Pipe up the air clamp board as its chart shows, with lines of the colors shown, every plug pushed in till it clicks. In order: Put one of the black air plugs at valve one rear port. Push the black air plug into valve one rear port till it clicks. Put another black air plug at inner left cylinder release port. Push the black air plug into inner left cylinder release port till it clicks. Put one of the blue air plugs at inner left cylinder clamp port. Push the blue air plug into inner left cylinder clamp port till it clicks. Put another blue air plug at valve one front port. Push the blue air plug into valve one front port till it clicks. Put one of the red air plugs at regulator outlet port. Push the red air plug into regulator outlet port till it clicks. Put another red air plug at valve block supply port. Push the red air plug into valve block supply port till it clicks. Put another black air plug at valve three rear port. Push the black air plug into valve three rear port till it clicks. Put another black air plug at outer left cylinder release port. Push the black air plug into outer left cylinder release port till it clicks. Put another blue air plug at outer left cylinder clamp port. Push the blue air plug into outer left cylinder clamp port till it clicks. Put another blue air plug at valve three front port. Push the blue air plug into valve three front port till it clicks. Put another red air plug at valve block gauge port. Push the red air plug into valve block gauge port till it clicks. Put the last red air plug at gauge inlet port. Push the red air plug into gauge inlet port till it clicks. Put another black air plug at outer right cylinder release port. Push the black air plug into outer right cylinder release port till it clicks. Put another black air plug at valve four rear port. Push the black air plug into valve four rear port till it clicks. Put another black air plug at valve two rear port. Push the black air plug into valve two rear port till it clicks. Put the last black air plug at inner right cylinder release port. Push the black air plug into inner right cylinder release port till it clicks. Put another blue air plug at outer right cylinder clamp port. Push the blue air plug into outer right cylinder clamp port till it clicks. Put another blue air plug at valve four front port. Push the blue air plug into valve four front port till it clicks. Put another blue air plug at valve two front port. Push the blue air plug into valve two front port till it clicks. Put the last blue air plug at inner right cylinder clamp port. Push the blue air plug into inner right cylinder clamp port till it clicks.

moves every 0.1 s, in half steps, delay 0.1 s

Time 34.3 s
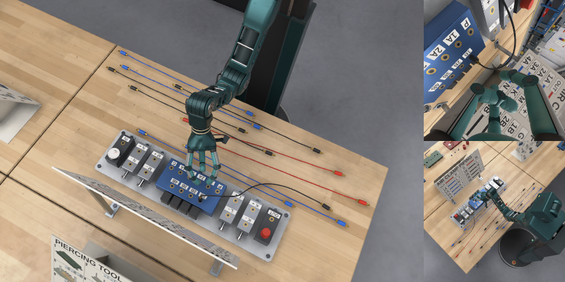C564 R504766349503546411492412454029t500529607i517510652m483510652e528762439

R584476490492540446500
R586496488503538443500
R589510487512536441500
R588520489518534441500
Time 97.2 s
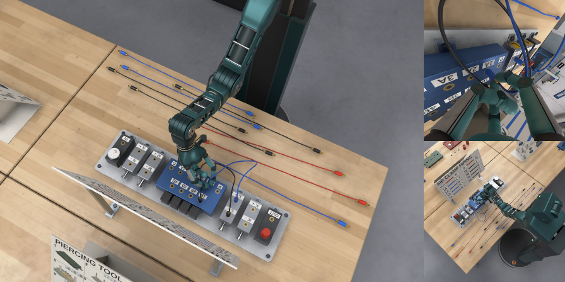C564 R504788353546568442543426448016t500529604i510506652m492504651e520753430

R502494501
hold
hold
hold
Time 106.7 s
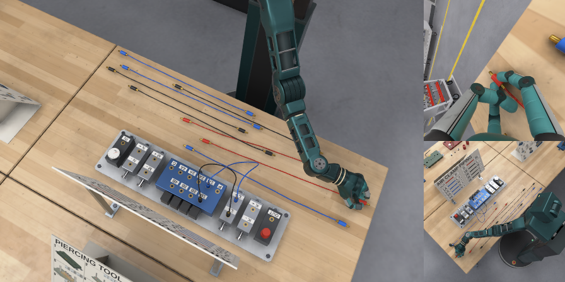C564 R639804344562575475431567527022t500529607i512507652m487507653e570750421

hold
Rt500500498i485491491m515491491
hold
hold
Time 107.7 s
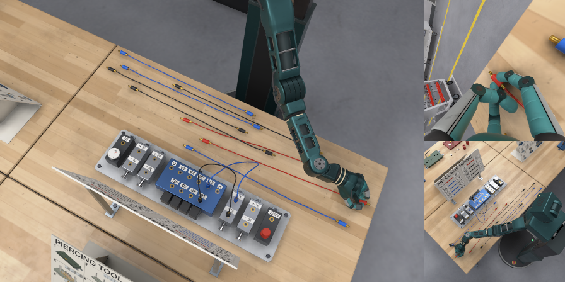C564 R639804344562574475431567527021t500529607i512507652m488507652e570750421

hold
R496484501
R491466502
R480450505498498501500
R467438508496494507500
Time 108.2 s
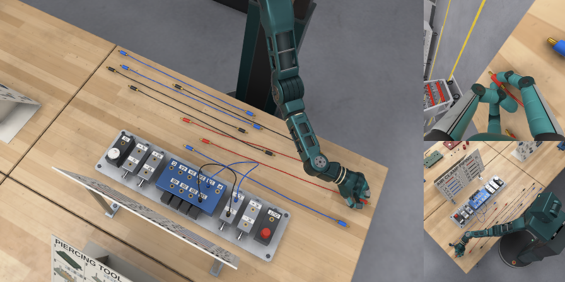C564 R638799344562575475430567527021t500529607i512507652m488507652e568753424

R444430501489484524500
R424430492482474543500
R414444483479468552500
R413456478478466556500
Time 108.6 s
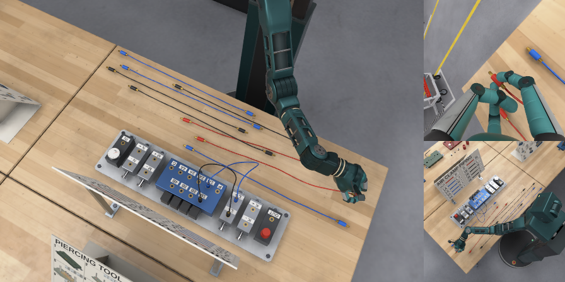C564 R625785344548584475415552510021t500529607i512507652m488507652e564752422

R415466477478464558500
R420472476480462559500
R418478475480462559500
R418480475480462559500
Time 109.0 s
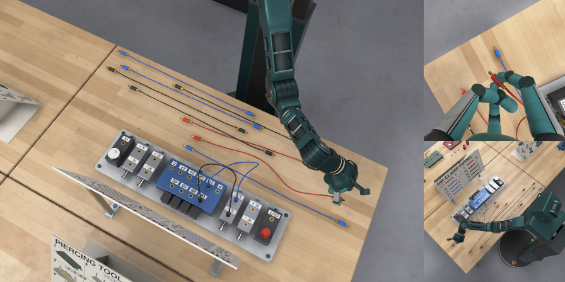C564 R606778338518593469403512481021t500529607i512507652m488507652e564745414

R418484475480462559500
R418486475482462559500
R418492475484462558500
R416496475484460558500
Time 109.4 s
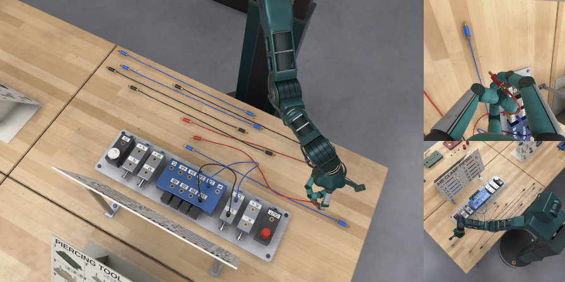C564 R587775333489589456415468457021t500529607i512507652m488507652e565741411

R413502476484460560500
R414512481486462558500
R416532487490466553500
R423548493491472547500
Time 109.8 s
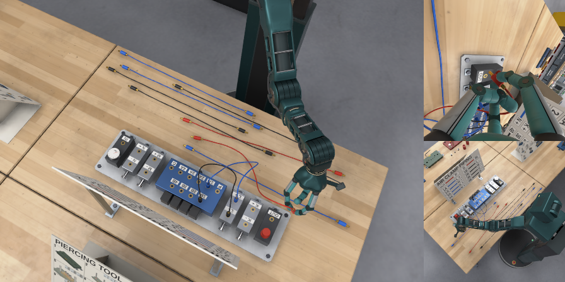C564 R568776328469574441450434443021t500529607i512507652m488507652e563745414

R451550499494482529500
R479542501499492512500
R496524501
R500510500499500502500
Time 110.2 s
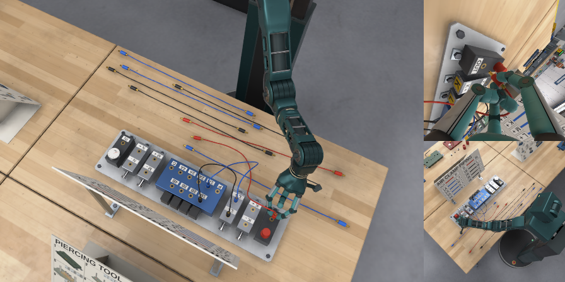C564 R558785327463567435469425441021t500529607i512507652m488507652e562749417

hold
hold
hold
R502504499499502502500
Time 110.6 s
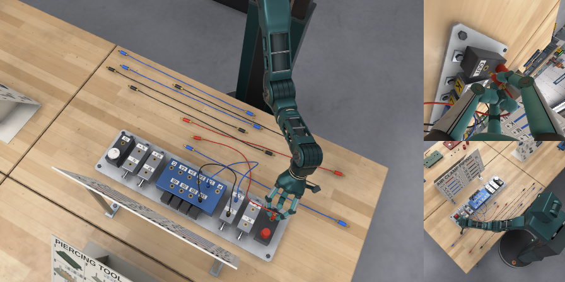C564 R558786327463566435469425442021t500529607i512507652m488507652e562749418

R504510499501502504500
R504512499501502502500
R502512501
R500512500
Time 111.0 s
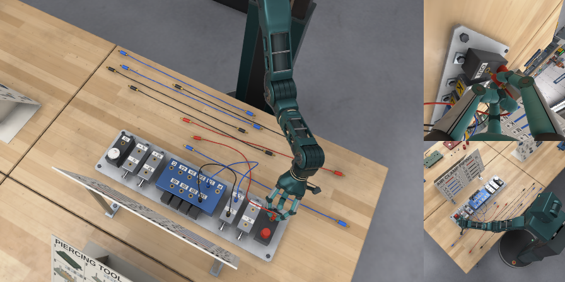C564 R559788327461565436470424442021t500529607i512507652m488507652e563749417

R498512499
hold
R500502500
hold
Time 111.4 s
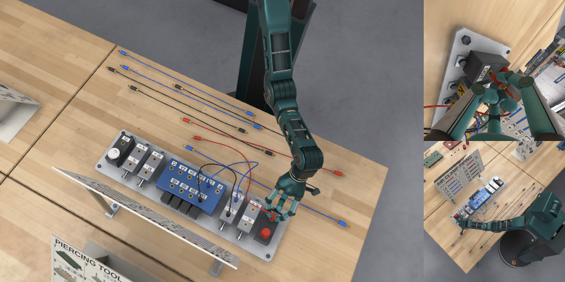C564 R559789327461565436470424442021t500529607i512507652m488507652e562749418

hold
R500506500
R500510500
R500512500
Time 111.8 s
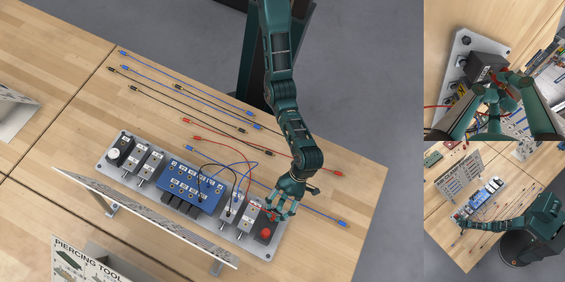C564 R559790327461565435470424442021t500529607i512507652m488507652e562749418

R500512500
R500512500
hold
hold
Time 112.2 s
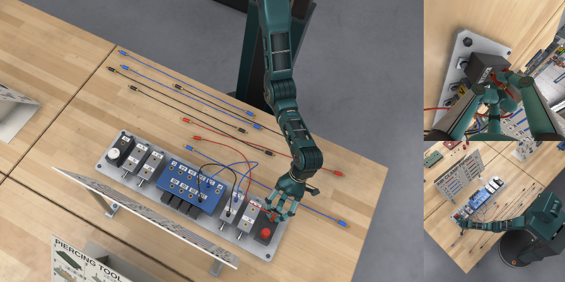C564 R559791327460565435470424442021t500529607i512507652m488507652e562749418

Ri504502500m497502500
Ri507504499m493504499
R500506500i507504499m493504499
Ri507504500m492504500
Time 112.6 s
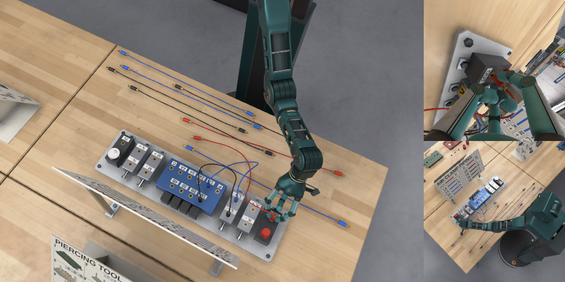C564 R559792327461566436470425442027t500529607i516509651m484509652e562749418

Rt500500498i502501501m498501501
Rt500500497i499499501m502499501
hold
hold
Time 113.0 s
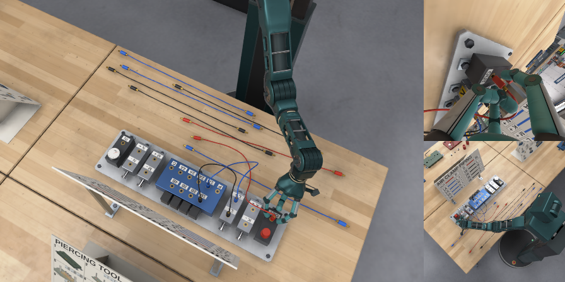C564 R559792327461566436470425442032t500529604i519511652m481511652e562749418

Rt500500501i499499500
hold
Rt500500502
hold
R500498500
R499490498503498497500t500500501
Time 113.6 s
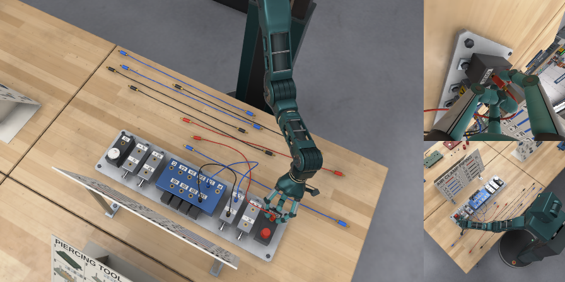C564 R559791327461566436470425442030t500529606i517510652m482510652e562749418

R497480497508496492500
R493474496511494489500
R493474496511496489500
R497484497506498493500
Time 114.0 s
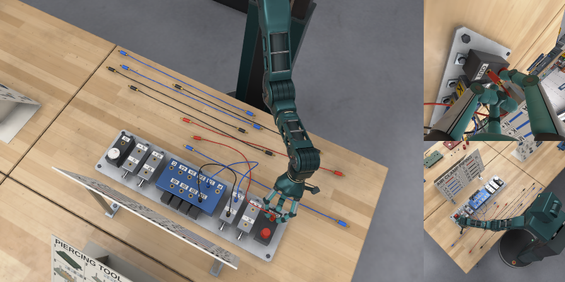C564 R558787326468572439467431436030t500529607i517510652m482510652e560746414

hold
hold
hold
Ri490494498m510494498
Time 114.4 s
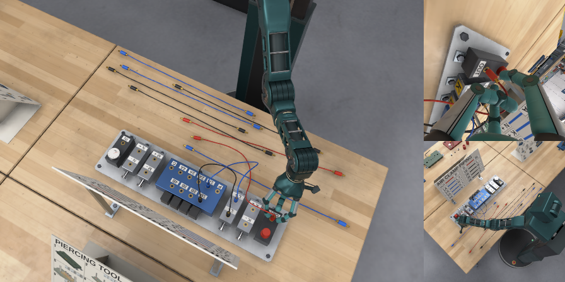C564 R558786326468573439466432435030t500529607i517510652m482510652e560745414

hold
Ri490494498m511494498
Ri490494497m510494497
Ri489494496m512493495
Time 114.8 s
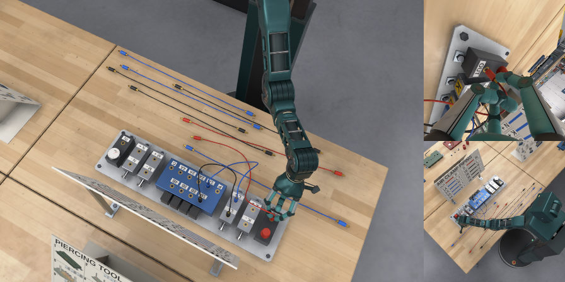C564 R558786326468573439466432435018t500529607i510506652m490506652e560745414

Ri488493494m513493493
hold
Rt500500497
Rm512493493
hold
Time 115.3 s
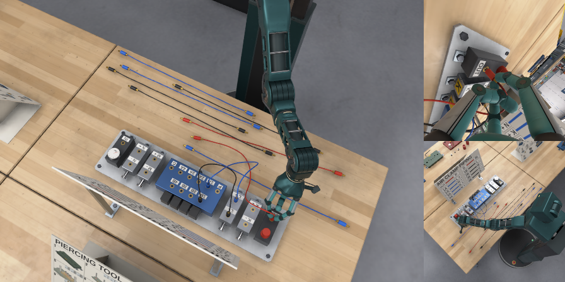C564 R558786326468573439466431435017t500529604i509505652m491505653e560745414

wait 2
R501502502
R503504503
R501508502
R499512502
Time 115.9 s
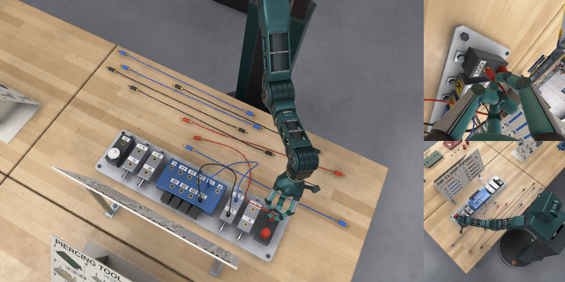C564 R559786327468573439466431436017t500529604i509505652m491505653e560745414

R499518502
R500522500
R500526500
R500528500
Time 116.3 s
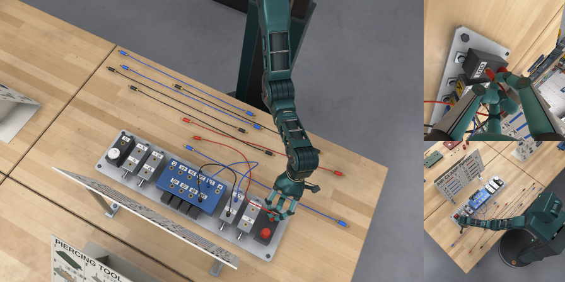C564 R559787326468572438466431436017t500529604i509505652m491505652e560746414

R499528502
hold
Rt500500501
Rt500500502
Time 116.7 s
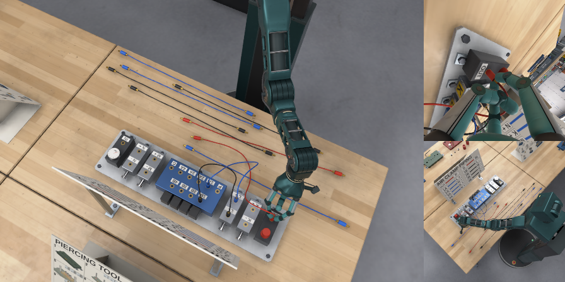C564 R558788326468572438466430437017t500529605i509505652m491505652e560746414

hold
R501512502
R501506502
R500500500
R500496500
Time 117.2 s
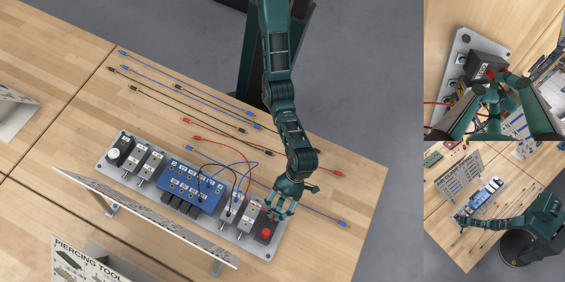C564 R558788327468573439466431436017t500529606i509505652m491505652e560746414

R502496501
hold
hold
Ri508504499m492504499
hold
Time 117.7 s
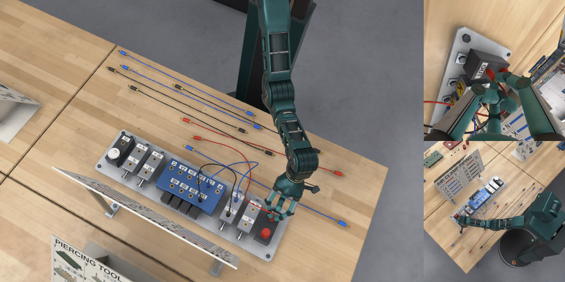C564 R558787327468573440466432435018t500529606i510506652m490506652e560746414

Rt500500501i508504499m492504499
Ri506503501m494504501
R498500501i502501501m498501501
Rt500500497m500500501
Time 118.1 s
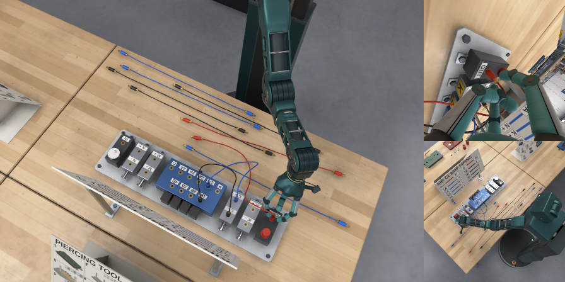C564 R559787327468573439466432435031t500529607i518510652m482511652e560746414

hold
hold
hold
R504488507
R508474515t500500501
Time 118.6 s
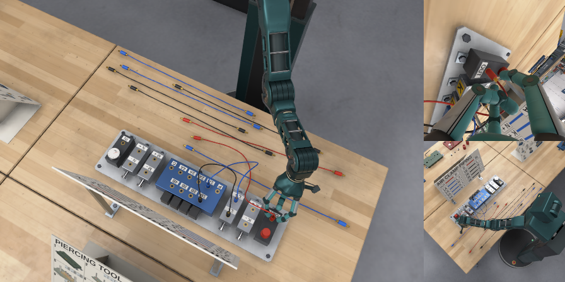C564 R559786327468573439466432435030t500529604i517510652m482510652e560746414

R510460524493498502500t500500502
R509450529484496506500t500500502
R496438538471490517500t500500502
R475428545463480529500
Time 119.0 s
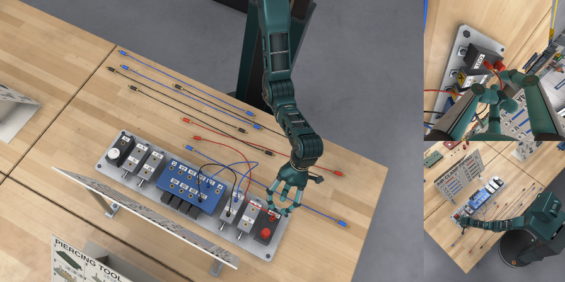C564 R560775333467563430473423443030t500529606i517510652m482510652e561753422

R447438558468470541500
R425454569480464549500
R410476577498462553500
R408492579510464555500
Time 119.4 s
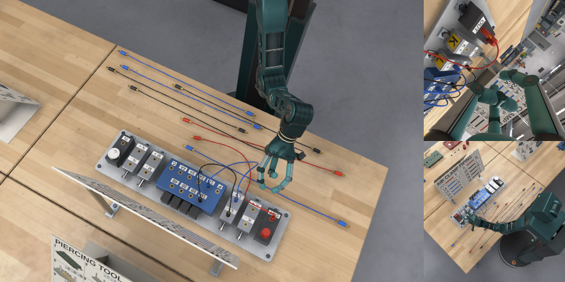C564 R546764347471542414513413453030t500529607i517510652m483510652e556765440

R408506579523466554500
R410512577531470554500
R415518574538474550500
R420522573543476547500
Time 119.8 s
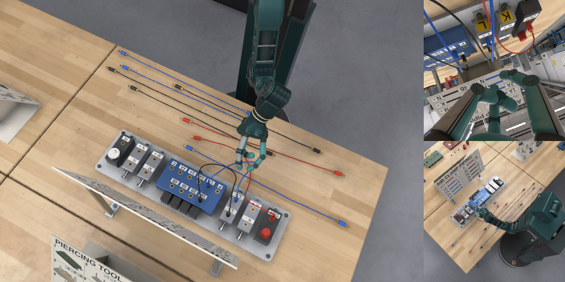C564 R528766363475550417554436446030t500529607i517510652m482510652e551770452

R427526571550480543500
R432526568553484540500
R441528565556488536500
R448530560559490535500
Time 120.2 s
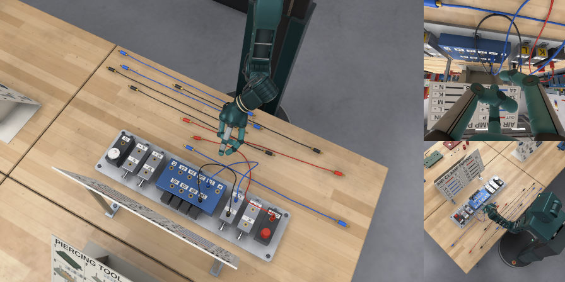C564 R513772379468570436575477438030t500529607i517510652m482510652e548771455

R456532556561492533500
R461536552562492530500
R468540547563492528500
R474544543561492527500
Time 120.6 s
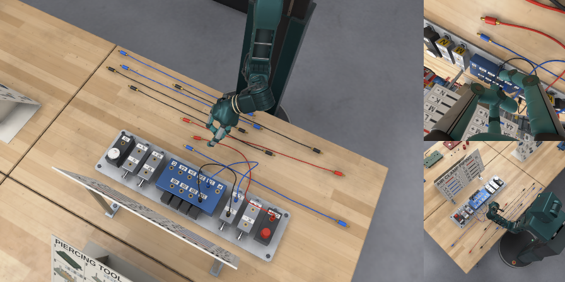C564 R504780391455583468580522444030t500529607i517510652m482510652e549771455

R481550540561490527500
R486554536562490525500
R492556529558490522500
R496554524551490518500
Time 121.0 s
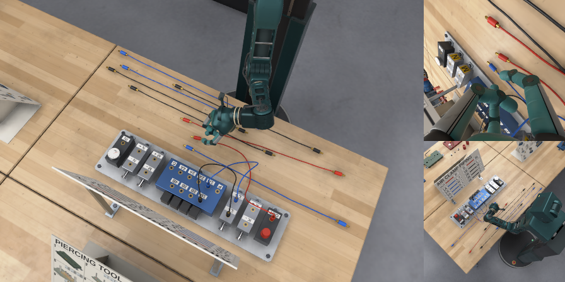C564 R501791400440580502576557468030t500529607i517510652m482510652e550771457

R498542516538490512500
R499526510523494508500
R501512504510496503500
hold
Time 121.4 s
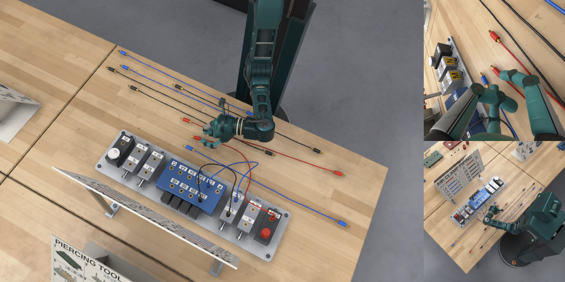C564 R500798403434574514572567484030t500529607i517510652m482510652e550771457

R500500500500500500500
hold
hold
R496506501
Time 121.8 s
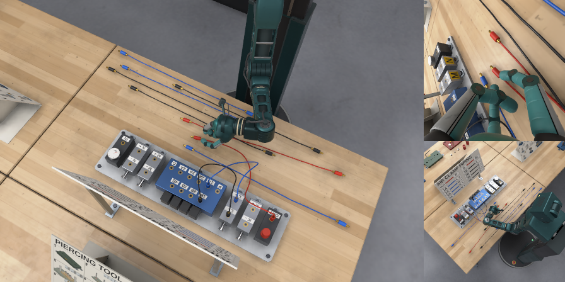C564 R500798403434574514572567484030t500529607i517510652m482510652e550771457

R489514503
R481522503
R476526504
R481524503
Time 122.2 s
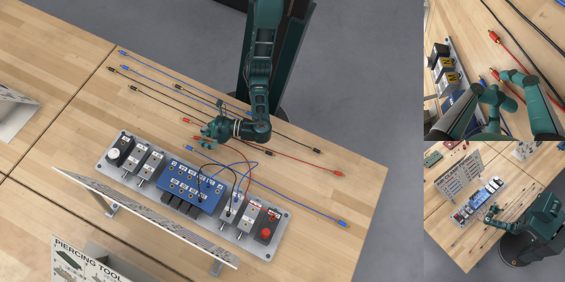C564 R497802403435574514572567484030t500529607i517510652m482510652e549771458

R487516503
R494508500
R498504501i500500501
hold
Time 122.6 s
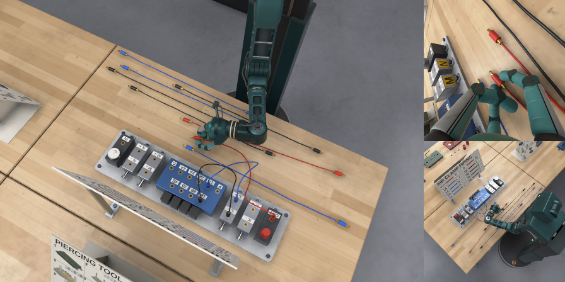C564 R495804403434574514572567484029t500529607i516509652m483510652e549771458

Ri501500502m499501502
Ri502501502
Ri503502502m498501502
Ri492496501m508496501
Ri486492494m513492494
Ri488493494m511493494
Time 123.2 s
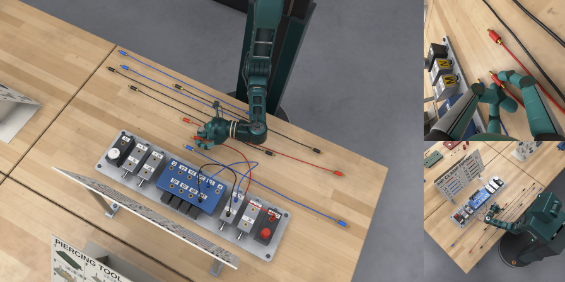C564 R495804403434574514572567484022t500529607i512507654m487507654e549771458

Ri491496495m509496495
Ri492497496m509497496
Ri492497496m509497496
Ri492497496m509497496
hold
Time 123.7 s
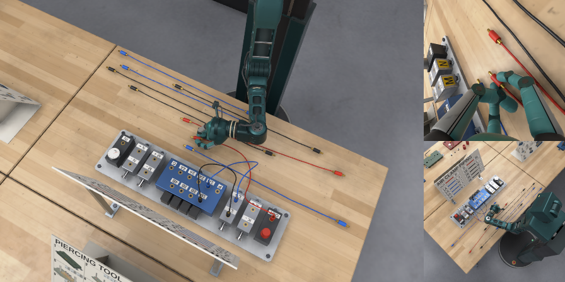C564 R495804403434574514572567484022t500529607i512507653m487507653e549771458

hold
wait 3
R500498500
R500496500
hold
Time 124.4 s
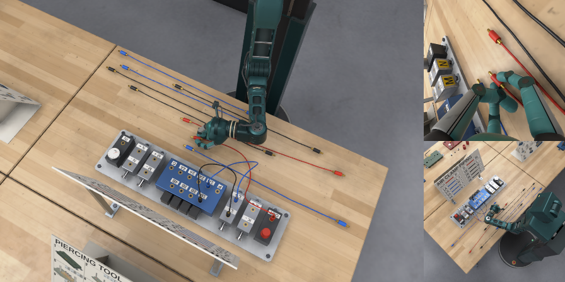C564 R495804404435574514573567484022t500529607i512507653m487507653e549771458

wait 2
Rt500500499i485491491m515491491
hold
Rt500500501
Rt500500501
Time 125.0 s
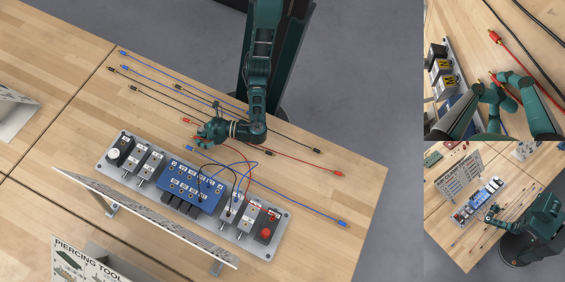C564 R495804403434574514572567484022t500530606i512507652m488507652e549771458

hold
Rt500500498
hold
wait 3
R500496500
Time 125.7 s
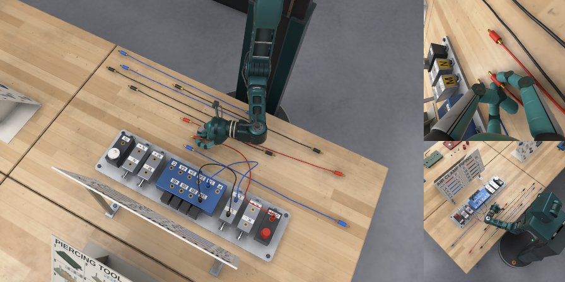C564 R495804403434574514572567484022t500530605i512507652m488507652e549771458

R500484500e500486500
R500472500e500472500
R500472500e500468500
R499484502e500482500
